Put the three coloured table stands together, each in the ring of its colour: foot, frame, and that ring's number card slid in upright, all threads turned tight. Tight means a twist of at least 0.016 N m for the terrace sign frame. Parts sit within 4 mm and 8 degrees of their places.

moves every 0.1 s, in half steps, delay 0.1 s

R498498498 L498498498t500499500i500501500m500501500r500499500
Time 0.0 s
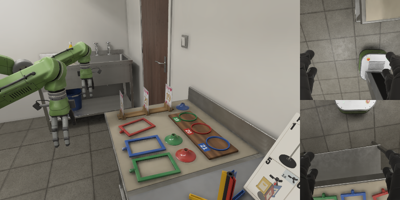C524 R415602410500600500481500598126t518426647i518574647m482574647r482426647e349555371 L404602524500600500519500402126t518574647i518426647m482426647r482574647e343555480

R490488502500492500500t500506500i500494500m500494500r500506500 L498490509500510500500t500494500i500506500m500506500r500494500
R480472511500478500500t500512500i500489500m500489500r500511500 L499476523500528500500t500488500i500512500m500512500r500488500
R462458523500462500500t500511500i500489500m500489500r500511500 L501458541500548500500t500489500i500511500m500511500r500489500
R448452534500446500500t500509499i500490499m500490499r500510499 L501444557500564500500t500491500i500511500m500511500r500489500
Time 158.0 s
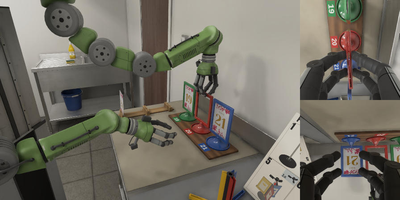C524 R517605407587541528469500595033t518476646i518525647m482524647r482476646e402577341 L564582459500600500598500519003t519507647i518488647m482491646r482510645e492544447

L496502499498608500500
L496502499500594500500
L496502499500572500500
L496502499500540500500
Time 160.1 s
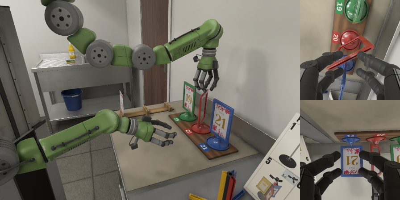C524 R517605407587541528469500595033t518476646i518525647m482524647r482476646e402578341 L564576459500600500588500548025t519520647i518480647m482480647r482520646e491536447

L495496497500396500500
L497496497500396500500
Re502502502 L498498498500396500500e494460499
L498498498500396500500
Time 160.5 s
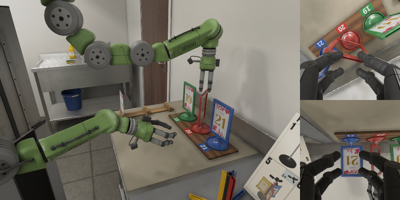C524 R517605407587541528469500595033t518476646i518525647m482524647r482476646e402578341 L564575459500600500519500598025t519520647i518480647m482480647r482520646e490532447

L498498498500396500500
L496498499500396500500
L498496498500400500500e502492500
L498498498500414500500
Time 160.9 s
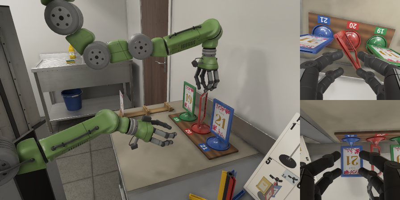C524 R517605407587541528469500595033t518476646i518525647m482524647r482476646e402578341 L564575459500600500453500588025t519520647i518480647m482480647r482520646e489525447

L498498498500432500500
L498496498500462500500
L496498499
L496498499502498500500
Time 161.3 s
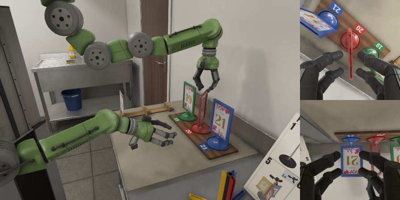C524 R517605407587541528469500595033t518476646i518525647m482524647r482476646e402578341 L564575459500600500416500555025t519520647i518480647m482480647r482520646e489524447

hold
hold
L497514497t500497500i500503500m500503500r500497500
L497528497t500495500i500505500m500506500r500495500
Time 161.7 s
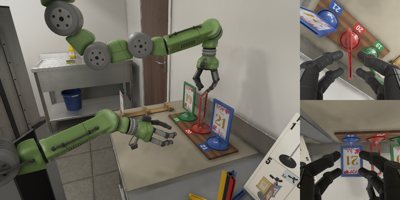C524 R517605407587541528469500595033t518476646i518525647m482524647r482476646e402578341 L564576459500600500416500554025t519520647i518480647m482481647r482520646e489524447

L498528498t500495500i500505500
L498520498500502498500t500495500i500505500m500506500r500495500
L496510499t500495500i500505500m500506500r500495500
L496502499500504500500t500495500i500505500m500506500r500495500
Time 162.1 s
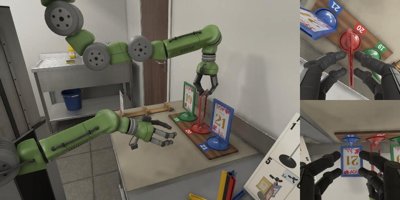C524 R517605407587541528469500595033t518476646i518525647m482524647r482476646e402578341 L564582459500600500417500555012t519513647i518486647m482487647r482515647e488527447

L498496498500506500500t500495500i500505500m500506500r500495500
L497498497500510500500t500499500i500501500m500502499r500499500
L498498498500520500500t500492496i500513494m500513493r500487494
L498498498500532500500t500484491i500525487m500524486r500475487
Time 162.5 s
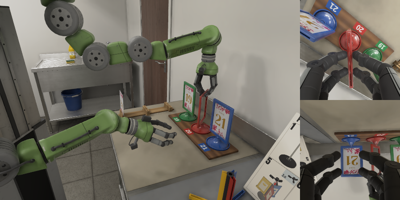C524 R517605407587541528469500595033t518476646i518525647m482524647r482476646e402578341 L564582459500600500420500560007t519511647i518488647m482490647r482513647e488527447

L498498498500548500500t500478488i500531481m500532481r500468481
L496498499500568500500t500480489
L496498499500586498500t500480489i500530482m500531481
L496500499500600500500m500530482
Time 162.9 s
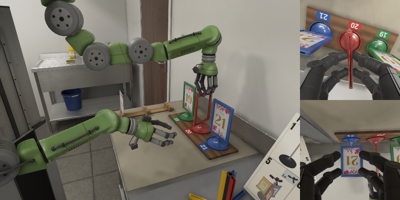C524 R517605407587541528469500595033t518476646i518525647m482524647r482476646e402578341 L564582459500600500445500583003t519509646i518490646m482492646r482511646e489529447

L497500497500606500500
L497500497500608500500
L498502498500606500500
Re502492502 L498502498500606500500e506526501
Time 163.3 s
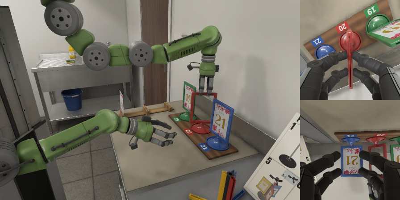C524 R517605407587541528469500595033t518476646i518525647m482524647r482476646e402578341 L564582459500600500528500596003t519509646i518490646m482492646r482511646e489533447

L498502498500608500500
L496504499500604500500
L496504499500590500500
L495504497500570500500
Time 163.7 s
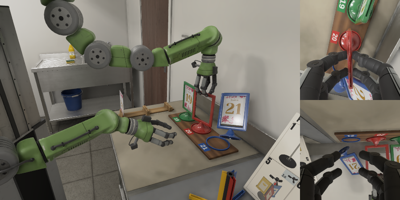C524 R517605407587541528469500595033t518476646i518525647m482524647r482476646e402577341 L564582459500600500587500550003t519509646i518490646m482492646r482511646e490537447

L498504498500540500500
L498504498
hold
hold
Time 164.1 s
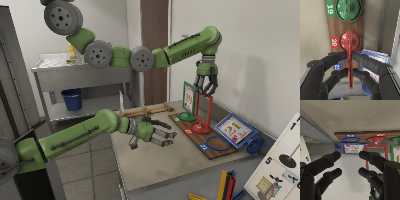C524 R517605407587541528469500595033t518476646i518525647m482524647r482476646e402577341 L564582459500600500596500527003t519509646i518490646m482492646r482511646e490538447

L498502498t500490495i500516492m500516492r500483492
L496500499t500499500i500501500m500501500r500499500
Lt500501500i500499500m500499500r500501500
L498498498t500501500i500499500m500499500r500501500
L498494498t500502500i500499500m500499500r500501500
L496486499t500502500i500498500m500498500r500502500
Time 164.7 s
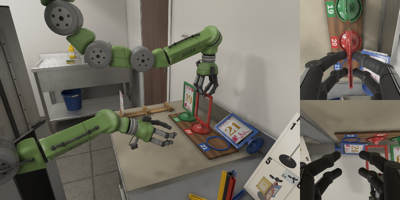C524 R517605407587541528469500595033t518476646i518525647m482524647r482476646e402577341 L564582459500600500596500527008t519511646i518487647m482490647r482513647e490538447

L494468499t500508500i500493500m500491500r500507500
L486456501t500507500i500494500r500506500
L454466514r500504500
L418484529
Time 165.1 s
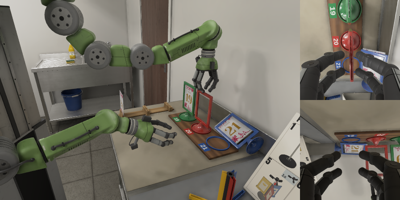C524 R517605407587541528469500595033t518476646i518525647m482524647r482476646e402577341 L563577459500600500596500527020t519517646i518482647m482483647r482518647e490535447

L396500538500498500500
L386508542
L384514542498498502500
L386514540t500501500
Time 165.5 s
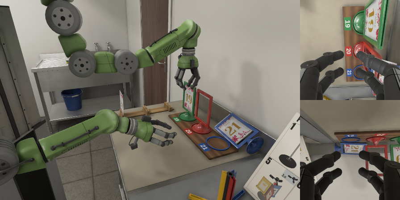C524 R517605407587541528469500595033t518476646i518525647m482524647r482476646e402577341 L541576468501600500596499528022t519519646i518481647m482481647r482519647e473541449

L388514539500498502500
L388514541
Re500502500 L386514542501498504500e411492489
L386514542e417498486
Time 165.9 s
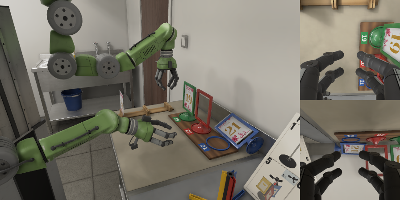C524 R517605407587541528469500595033t518476646i518525647m482524647r482476646e402577341 L520579476502600500596499529023t519520646i518481647m482480647r482519647e453545449

L386514542498498502500
L386516542
L386516542500498502500
L386516542
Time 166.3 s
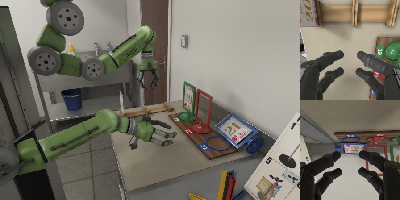C524 R517605407587541528469500595033t518476646i518525647m482524647r482476646e402578341 L493582486501600499595499530023t519520646i518481647m482480647r482519647e436546445

L386518542
L388520539500498502500
L390520539
L398518537
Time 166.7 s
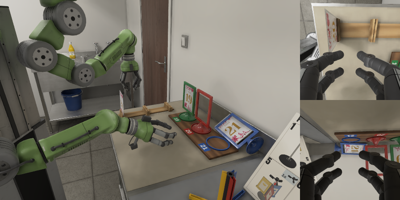C524 R517605407587541528469500595033t518476646i518525647m482524647r482476646e402578341 L470586495501600500595499531023t519520646i518481647m482480647r482519647e426551440

L418516529
L441512519
L467506509
L488502503
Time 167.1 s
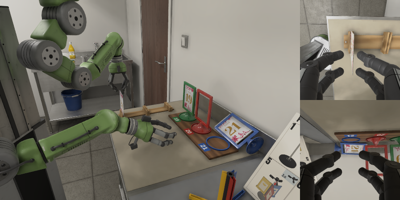C524 R517605407587541528469500595033t518476646i518525647m482524647r482476646e402578341 L456589501501600500595499531023t519520646i518481647m482480647r482519647e423554437

hold
hold
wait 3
L498500500
hold
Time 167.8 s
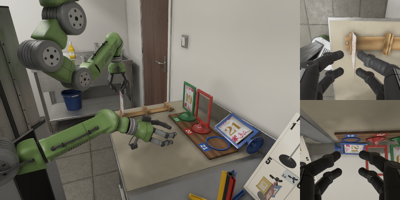C524 R517605407587541528469500595033t518476646i518525647m482524647r482476646e402578341 L454589502500600500595500531023t519520646i518481647m482480647r482519647e423555437

hold
hold
L506508499t500496500i500505500m500505500r500495500
L515516501
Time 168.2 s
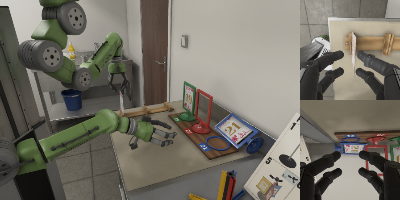C524 R517605407587541528469500595033t518476646i518525647m482524647r482476646e402578341 L454589502500600500595500531023t519520646i518481647m482481647r482519647e423555437

Re500492500 L513524501500502500500t500496500i500505500m500505500r500495500
L508530500t500496500i500505500m500506500r500495500
L502526500t500496500i500505500m500505500r500495500
L500518498t500496501i500505500m500506500r500495500
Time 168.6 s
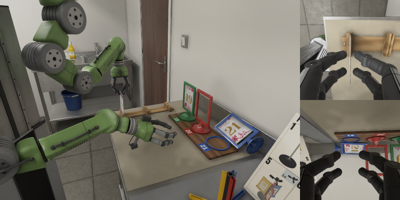C524 R517605407587541528469500595033t518476646i518525647m482524647r482476646e403577341 L457594502500600500595500530013t519515646i518486647m482486647r482514647e424559438

Lt500496501i500505500m500506500r500495500
Lt500495500i500505500m500506500r500495500
Lt500494500i500505500r500495500
Lt500497499i500504498m500505498r500495498
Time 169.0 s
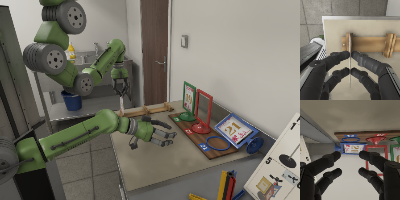C524 R517605407587541528469500595033t518476646i518525647m482524647r482476646e403577341 L457597502500600500595500530000t519508647i518493647m482493647r482508647e424561438

Lt500490495i500515492m500516491r500484492
Lt500482489i500527483m500528482r500473483
L498496498t500478486i500532478m500533477r500467477
L498488498i500531479m500532478r500468478
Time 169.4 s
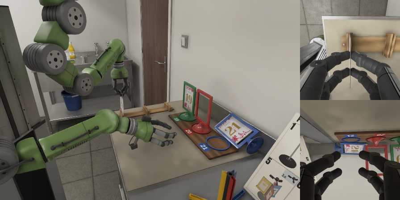C524 R517605407587541528469500595033t518476646i518525647m482524647r482476646e403577341 L457597502500600500595500530000t519506646i518494646m482495646r482506646e424561438

L500470498
L505454497r500469479
L538450485
L572456476
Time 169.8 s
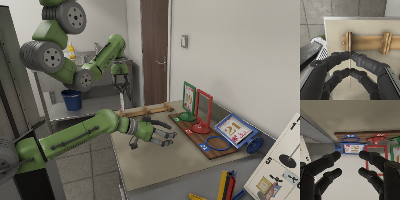C524 R517605407587541528469500595033t518476646i518525647m482524647r482476646e403577341 L458591502500600500595500530000t519505645i518495645m482495646r482506646e424556439

L596468470
L604480469
L606486468
L606484468
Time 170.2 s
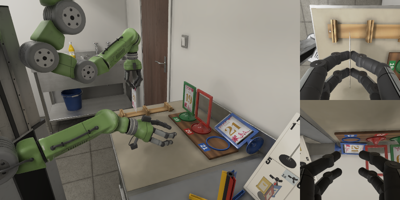C524 R517605407587541528469500595033t518476646i518525647m482524647r482476646e403577341 L479584495499600500595501530000t519505645i518495645m482495646r482506646e428548443

L604480469
L604478469e563486527
L603468467
L603456465
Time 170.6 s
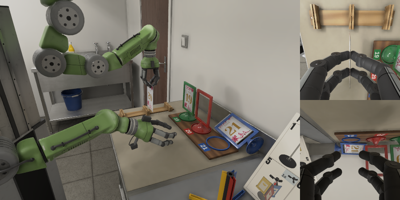C524 R517605407587541528469500595033t518476646i518525647m482524647r482476646e403578341 L502580489499600500595501530000t519505645i518495645m482495646r482506646e440544448

L598446460
L590442453497498497500
L582434447
L576428444495498497500
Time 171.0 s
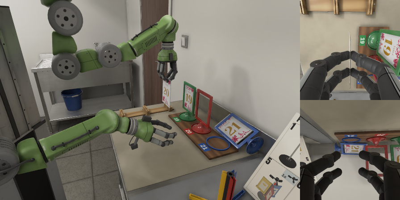C524 R517605407587541528469500595033t518476646i518525647m482524647r482476646e402578341 L523569479499600499595501531000t519505645i518495645m482495646r482506646e455534451

L571424441
L568424440495500497500
L568426438495500495500
L568430440495498495500e561450490
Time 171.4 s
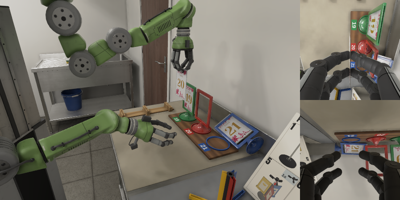C524 R517605407587541528469500595033t518476646i518525647m482524647r482476646e402578341 L539553467500600496595501531000t519505645i518495645m482495646r482506646e467519450

L576442454495498497500
L582456471
L572478492
L555494508499500496500
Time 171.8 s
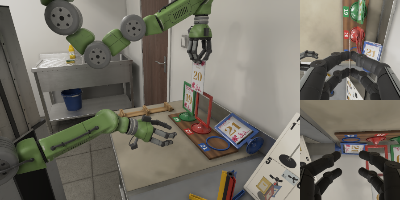C524 R517605407587541528469500595033t518476646i518525647m482524647r482476646e402577341 L554543458501600493595502532000t519505645i518495645m482495646r482506646e482508448

L527502510
L505500505
hold
hold
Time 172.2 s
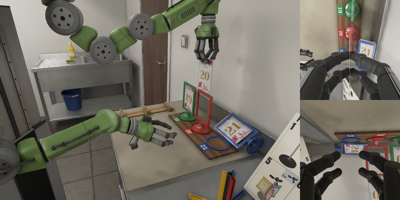C524 R517605407587541528469500595033t518476646i518525647m482524647r482476646e402577341 L562543460502600492595501532000t519505645i518495645m482495646r482506646e489507450

hold
hold
hold
L498500498
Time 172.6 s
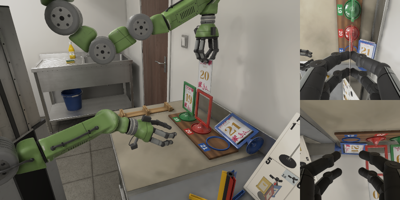C524 R517605407587541528469500595033t518476646i518525647m482524647r482476646e402577341 L562543459502600493595500532000t519505645i518495645m482495646r482506646e489507450

hold
hold
hold
L505498495502502498500
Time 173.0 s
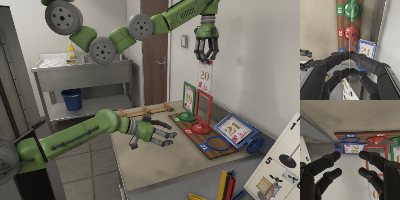C524 R517605407587541528469500595033t518476646i518525647m482524647r482476646e402577341 L562543460502600493595500532000t519505645i518495645m482495646r482506646e489507450

L513500495501504496500
L509502496
L502502498
hold
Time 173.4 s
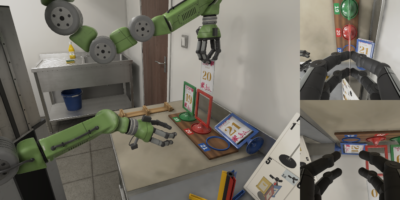C524 R517605407587541528469500595033t518476646i518525647m482524647r482476646e402577341 L564544459504600493595498530000t519505645i518495645m482495646r482506646e490508450

hold
hold
hold
hold
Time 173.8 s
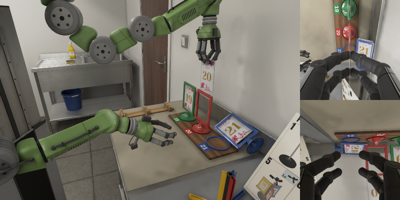C524 R517605407587541528469500595033t518476646i518525647m482524647r482476646e402577341 L564544459504600493595498531000t519505645i518495645m482495646r482506646e490509450

L495496497
hold
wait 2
L496500501
hold
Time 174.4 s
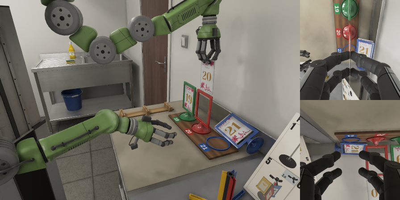C524 R517605407587541528469500595033t518476646i518525647m482524647r482476646e402577341 L564544459504600493595498530000t519505645i518495645m482495646r482506646e490508449

L496502501
hold
L498502498
L497504497
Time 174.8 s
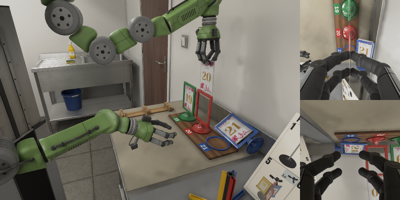C524 R517605407587541528469500595033t518476646i518525647m482524647r482476646e402577341 L564544459504600493595498531000t519505645i518495645m482495646r482506646e490509450

L495504497
L495504497
hold
hold
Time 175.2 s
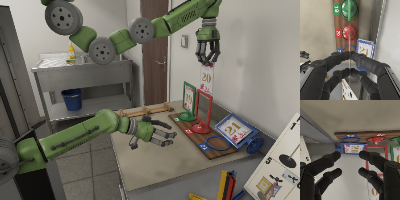C524 R517605407587541528469500595033t518476646i518525647m482524647r482476646e402577341 L564546459504600493595498531000t519505645i518495645m482495646r482506646e490510450

hold
L495498505
L492500510
L492500512
L492500510
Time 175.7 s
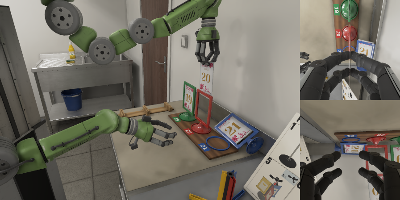C524 R517605407587541528469500595033t518476646i518525647m482524647r482476646e402577341 L563546461504600493595498531000t519505645i518495645m482495646r482506646e490511450

L494506501502500502500
L499512494505500503500
L501516487509500502500
L501520485511500502500
